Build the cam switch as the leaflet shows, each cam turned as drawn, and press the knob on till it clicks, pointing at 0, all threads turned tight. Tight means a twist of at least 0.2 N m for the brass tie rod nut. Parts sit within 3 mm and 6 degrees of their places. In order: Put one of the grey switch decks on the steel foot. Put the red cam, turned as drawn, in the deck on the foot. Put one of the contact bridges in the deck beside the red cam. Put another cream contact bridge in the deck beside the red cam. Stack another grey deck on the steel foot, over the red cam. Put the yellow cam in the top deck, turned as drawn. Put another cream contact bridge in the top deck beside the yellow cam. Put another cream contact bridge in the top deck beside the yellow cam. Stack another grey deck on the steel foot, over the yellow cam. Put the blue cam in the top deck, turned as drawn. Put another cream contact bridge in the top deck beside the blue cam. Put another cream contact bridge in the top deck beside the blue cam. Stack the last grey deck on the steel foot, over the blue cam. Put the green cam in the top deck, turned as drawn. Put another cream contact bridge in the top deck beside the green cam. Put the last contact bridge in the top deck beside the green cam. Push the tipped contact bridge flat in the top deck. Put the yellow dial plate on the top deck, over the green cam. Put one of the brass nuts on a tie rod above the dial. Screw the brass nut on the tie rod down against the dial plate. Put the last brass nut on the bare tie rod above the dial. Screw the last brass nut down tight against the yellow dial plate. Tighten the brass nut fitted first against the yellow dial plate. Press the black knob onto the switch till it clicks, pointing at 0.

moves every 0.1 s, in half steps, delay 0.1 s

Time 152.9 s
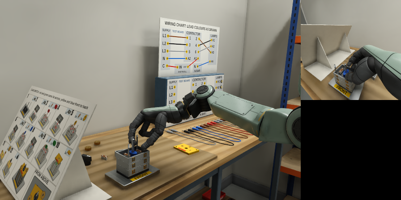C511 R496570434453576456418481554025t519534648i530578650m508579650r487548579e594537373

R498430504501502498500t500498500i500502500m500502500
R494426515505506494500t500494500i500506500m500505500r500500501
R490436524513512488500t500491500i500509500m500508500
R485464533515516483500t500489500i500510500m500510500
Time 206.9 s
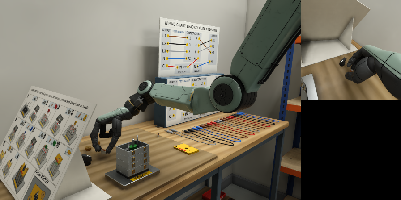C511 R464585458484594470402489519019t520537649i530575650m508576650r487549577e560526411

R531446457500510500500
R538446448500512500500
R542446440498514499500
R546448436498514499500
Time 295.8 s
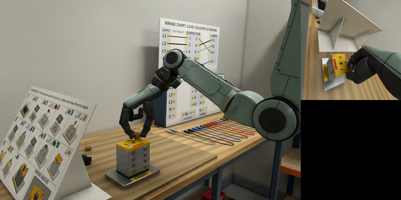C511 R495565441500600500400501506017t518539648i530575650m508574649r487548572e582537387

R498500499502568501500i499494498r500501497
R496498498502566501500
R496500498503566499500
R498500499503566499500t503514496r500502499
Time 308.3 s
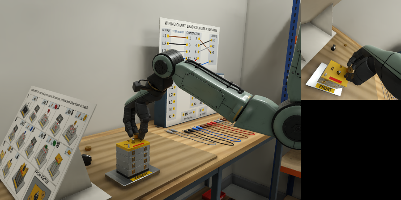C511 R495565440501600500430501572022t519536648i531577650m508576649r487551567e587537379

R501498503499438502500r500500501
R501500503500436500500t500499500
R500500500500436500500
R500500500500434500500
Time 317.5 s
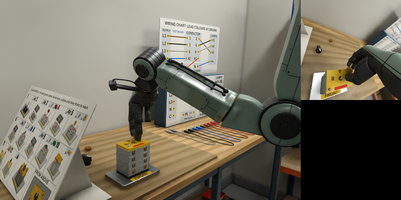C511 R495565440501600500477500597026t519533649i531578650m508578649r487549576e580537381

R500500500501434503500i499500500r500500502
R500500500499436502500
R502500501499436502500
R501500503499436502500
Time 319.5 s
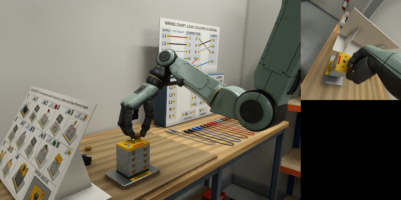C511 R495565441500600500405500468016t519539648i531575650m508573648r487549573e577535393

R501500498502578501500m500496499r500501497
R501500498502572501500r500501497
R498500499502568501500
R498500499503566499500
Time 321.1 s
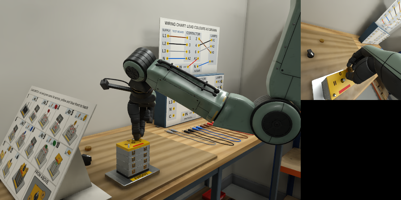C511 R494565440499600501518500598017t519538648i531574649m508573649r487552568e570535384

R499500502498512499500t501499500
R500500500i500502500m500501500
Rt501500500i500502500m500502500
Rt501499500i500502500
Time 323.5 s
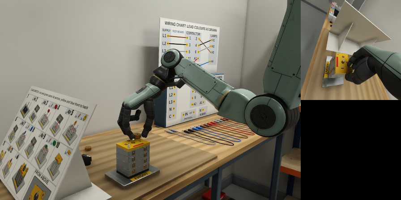C511 R495565441500600501405500468023t519535649i531577650m508577650r487549580e578535392

R499500502498432499500t500503499i499500500m500499500
R500500500499458497500t501508497i499498499m500498498r500500497
R500500500499498497500t501513496i499495498m500495498r500500496
R501500498498532499500t501511497m500496498
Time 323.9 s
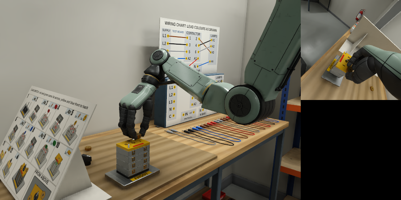C511 R495565441500600500426500433018t520538648i530576650m508574649r487549578e568531403

R501500498500556500500t500509498i499496499m500498499r500500497
R501500498501570498500t501510497i499496499m500498499r500500497
R501500498500578500500t502512497i499495499m500497499r500500497
R499500497502582501500i499494498m500496498r500501497
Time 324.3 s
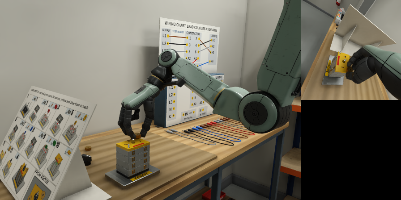C511 R495565441501600500404501471017t519539648i531576649m508574649r487549574e575534396

R499500497502578501500t502513496i499493498m500495498r500501497
R498500499502572501500r500501497
R498498499502568501500
R498498499502566501500m500495499r500501497
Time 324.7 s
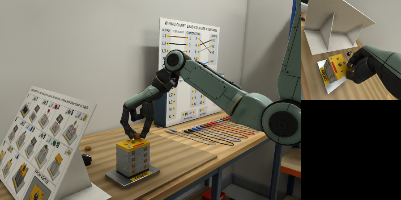C511 R495565441500600500406500533016t519539648i531575649m508573648r487550570e586537382

R498500499502564501500
R498500499503564499500
R497498501501566498500
R497500501500564500500
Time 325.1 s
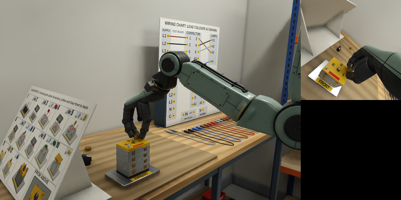C511 R495565440500600500433500574016t519539648i531575649m508573649r487551568e587537379

R497500501502564501500
R497498501503570499500
R497500501501572498500
R497500501501572498500
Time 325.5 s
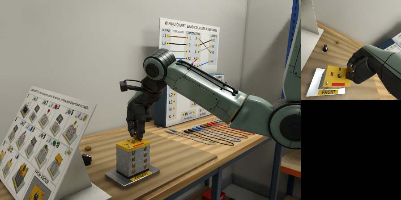C511 R495565440500600500471500596016t519539648i531575649m508573649r487551568e584537380

R499498502501572498500
R499498502500560500500t502507498i499497499m500498499
R499498502498542499500t500501500i500501500m500501500
R499498502499526497500t500499500
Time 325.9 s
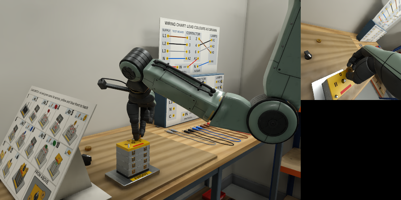C511 R494565440499600501518499598017t518538648i531575649m508573649r487551568e572535383

Ri500501500m500501500
Rt501500500i500501500m500501500
Rt501500500i500502500
Rt501499500m500502500
R500500500500492500500i500501500
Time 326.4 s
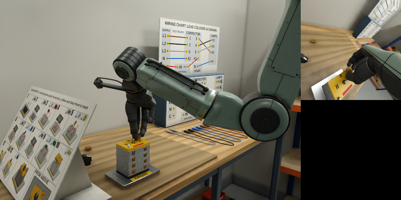C511 R494565440500600501526499597021t518536649i531577649m508575649r487551568e568535384

R500500500500480500500t501500499i500499500m500501500
R502500501500462500500i500498500
R502502501500444500500t500499500i500499500m500501500r500499503
R503500499500434500500
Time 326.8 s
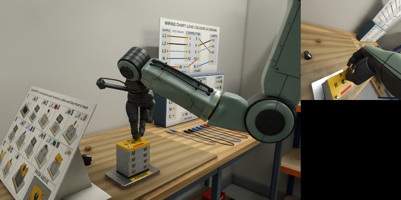C511 R494565441501600501510499599022t519536648i531577649m508576649r487551568e572535383

R503500499500428500500
R502500501499428502500r500500502
R502500501499432502500i500501500m500501500r500499505
R502500501499434502500t500499500i500502500r500499506
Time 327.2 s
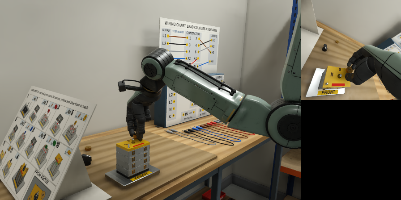C511 R494565440501600500459500591024t519534648i531576649m508577649r487550571e584537380

R502500501499436502500i500502501m500501501r500499506
R502500501500438500500r500500504
R500500500500438500500r500500503
R499500502499436502500
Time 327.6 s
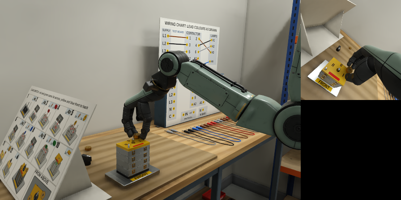C511 R495565441501600500421500561026t519534648i531579650m508578650r487548578e587537379

R501500503499436502500
R502500501500434500500
R500500500500430500500
R499502502498424499500i500499500m500499500
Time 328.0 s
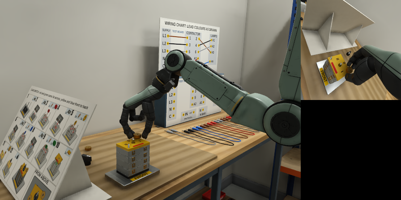C511 R495565441500600501401500517026t519534648i531579650m508578650r487549579e584537384

R501500503498418499500t501503501i500495500m500496500
R501500503499414497500t501504501
R499500502499420497500
R499500502498434499500t500503499i499498499m500499499
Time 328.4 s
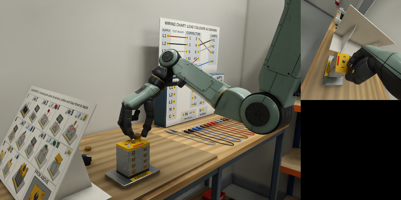C511 R495565441500600501413500450020t520536649i531576651m508575650r487549579e571533400

Rt500502499
R502500501499506497500i500498499m500499500
R503500499499538497500
R501500498500560500500t500505499i500497499m500498499
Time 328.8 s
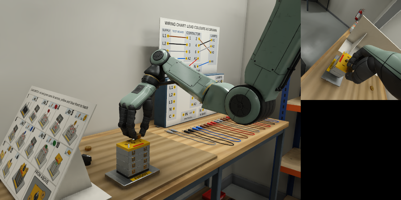C511 R495565441500600500421500439019t520537649i531576650m508575650r487549579e571532401

R501500498502572501500t501510498i499494499m500496498r500500497
R501500498502578501500t502515496i498492498m500494497r500500496
R501500498500580500500
R500500500500576500500t502513497r500500497
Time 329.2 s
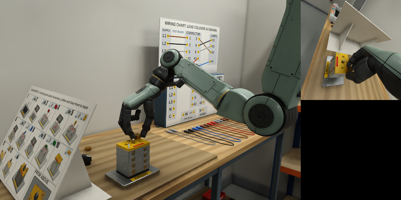C511 R495565441500600500402500482016t519539648i531575650m508574649r487549577e578536391

R500500500502570501500t502510497i499494498r500500497
R500500500502566501500t502509497m500496499r500500497
R498500499502566501500t502507499i499496499m500498500r500501497
R498500499502564501500t502505499r500501497
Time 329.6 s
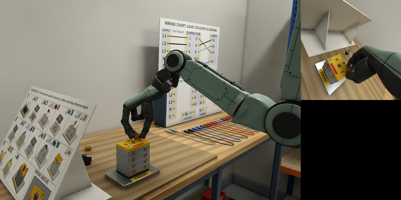C511 R495565441500600500407500536016t519539648i531575650m508573649r487549573e586537382

R498500499500564500500t502509498i499495499m500497499r500501497
R498500499500564500500t502507498i499496499m500498499
R498500499501564498500t501505499m500499499r500501499
R498500499501566498500t501504499i499497499r500501500
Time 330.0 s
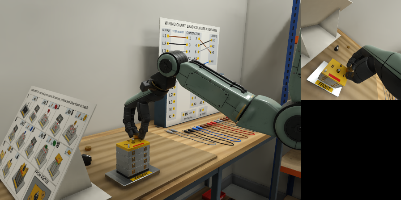C511 R495565440500600500434500575017t520538649i531575650m508573649r487550570e588537379

R499500502500570500500t501503499r500500502
R500500500500572500500i500498499m500499500r500499503
R498500499501572498500r500499504
R497500501499570497500t502506499
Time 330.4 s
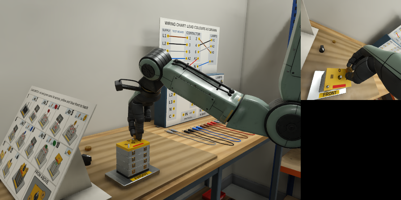C511 R495565440499600501487499599018t519537649i531575650m508574649r487550572e577536382

R499500502498556499500t501502500i499499500r500501500
R500500500498540499500t501500500i499500500m500500499r500501498
R500500500499522497500t500499500i500501501m500501500
R500502500499508497500i500501500
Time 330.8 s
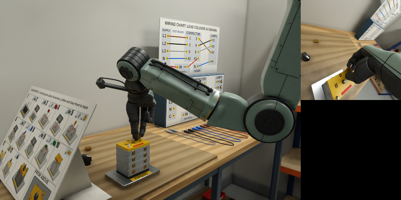C511 R494565440499600501523499597019t519536649i531575650m508574649r487550572e570535384

Rt500499500i500502500m500502500
R500500500t501498500i500503500m500503500
Rt501497500i500503500
R500500500500492500500m500502500r500499501
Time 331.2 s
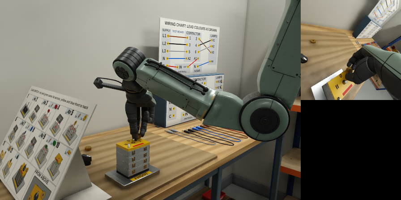C511 R494565440500600501526499596023t519534649i531577650m508576649r487550571e568535384

R500500500500480500500t500500499r500498504
R503500499500462500500t500501500r500499506
R503500499500444500500t500501500r500499505
R503500499499432502500m500501501r500500504
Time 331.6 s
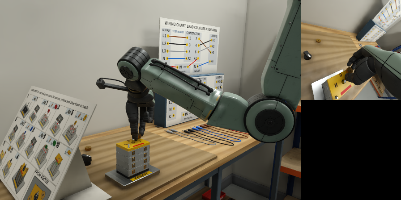C511 R494565440501600501511499599026t520533649i531579650m508578649r487549575e572535383

R502500501499428502500
R502500501500428500500m500501500
R500500500500432500500r500500501
R500500500499434502500
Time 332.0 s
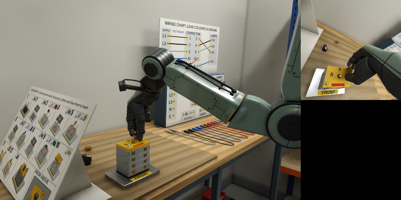C511 R495565440501600500459500591026t520533649i531579650m508579650r487549579e584537380

R502500501499436502500
R502500501499438502500
R501500503499438502500
R501500503500438500500
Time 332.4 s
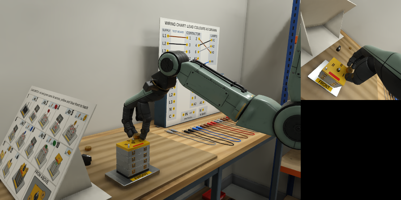C511 R495565440500600500417500556027t520533649i531579650m508579650r487549580e587537380

R499500502500436500500
R500500500500434500500
R502500501500430500500
R502502501498424499500t500501500i500499500
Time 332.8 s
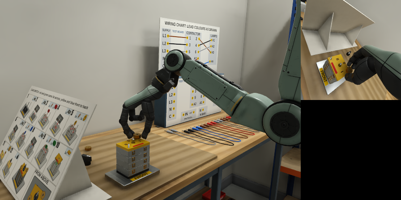C511 R495565441500600501401500517027t520533649i531579650m508579650r487549580e584537384

R499500502498418499500t500504500i500495500m500497500
R499500502498414499500t500505500m500496500
R499500502498420499500t500501500i500499500m500499501
R499500502499434497500t500505499i500498499m500499500r500500499
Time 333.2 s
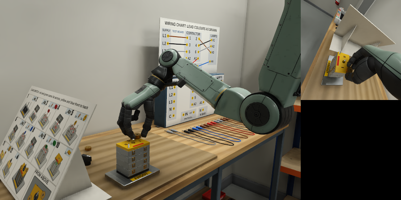C511 R495565441499600501410500457021t520536649i531575650m508577650r487549580e574534396

R502500501499466497500t500510497i499495498m500497498r500500496
R502500501498506499500t501515495i499492497m499494497
R501500498500538500500t501511497i499493498m500497498r500500496
R501498498501560498500t501508498m500498500r500500497
